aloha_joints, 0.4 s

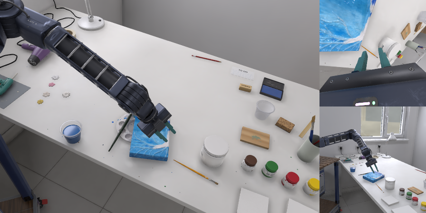R joints -58 76 -79 113 -71 -46 11, 915 -55 866, 57 -20 -80, 81 28 51, 32. Camera 616 -593 1633, 29 63 -71, 94 -34 9
[-1.009, 1.327, -1.372, 1.967, -1.244, -0.796, 0.184, 0.29]

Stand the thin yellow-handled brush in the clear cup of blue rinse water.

[-0.948, 1.434, -1.426, 1.853, -1.433, -0.781, 0.120, 0.29]
